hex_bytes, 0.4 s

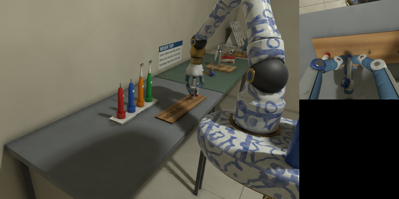R 235 422 1047, 0 100 0, -95 0 -32, 8, tips 0 -13 145, 11 7 146, -9 4 146. Base. Camera 1274, 1 41 91, 100 -4 0

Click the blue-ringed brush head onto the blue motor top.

898A6F6118307FB996FFF8008008008097F480C800800800800800800
